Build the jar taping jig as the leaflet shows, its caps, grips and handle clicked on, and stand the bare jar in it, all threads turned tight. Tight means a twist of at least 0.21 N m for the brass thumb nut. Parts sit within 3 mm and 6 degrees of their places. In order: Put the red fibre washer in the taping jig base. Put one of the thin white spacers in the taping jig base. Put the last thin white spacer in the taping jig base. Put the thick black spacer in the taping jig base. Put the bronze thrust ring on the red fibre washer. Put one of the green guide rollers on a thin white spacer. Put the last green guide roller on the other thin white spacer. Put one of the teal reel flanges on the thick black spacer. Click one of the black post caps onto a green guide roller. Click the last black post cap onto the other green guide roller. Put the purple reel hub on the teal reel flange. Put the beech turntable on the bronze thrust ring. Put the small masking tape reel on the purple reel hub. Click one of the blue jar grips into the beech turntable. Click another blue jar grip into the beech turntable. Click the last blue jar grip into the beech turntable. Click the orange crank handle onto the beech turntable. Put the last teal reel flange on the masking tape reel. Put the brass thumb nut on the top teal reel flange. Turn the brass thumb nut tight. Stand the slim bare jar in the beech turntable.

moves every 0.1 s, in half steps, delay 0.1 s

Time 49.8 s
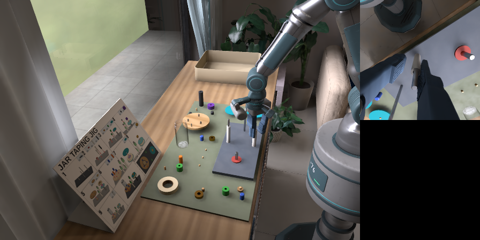C535 R565694494501600499407500463028e618552478

R498426498
R500406502
R491408521
R477426545
R461464571
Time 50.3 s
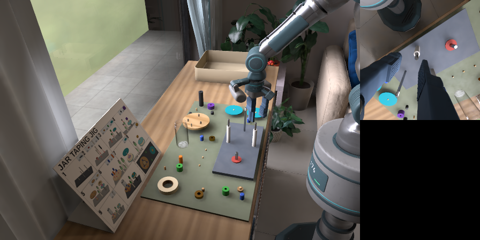C535 R562672499500600499407500463036e632548475

R452498590
R448516597
R448516597
R450514597
R450516597
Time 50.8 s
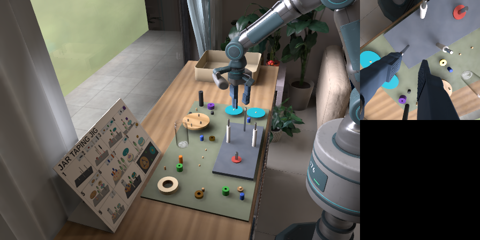C535 R549674522501600498407500463036e620553485

R449516595
R447516595504500503500
R449516595
R449516595
R449516595
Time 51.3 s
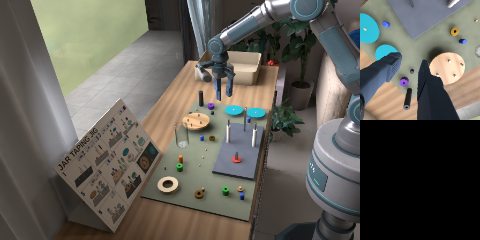C535 R534679551501600499407500463036e603568503

R449516595
R449516595
R449516595
R448516597
R449516591
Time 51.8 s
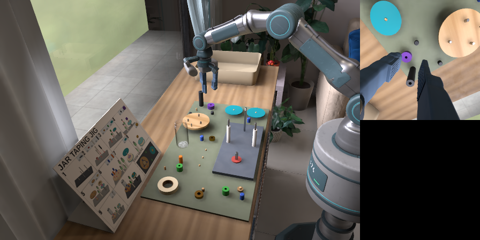C535 R521683574501600499407500463036e593585516

R461522571
R475526545
R489522520
R499514506
hold
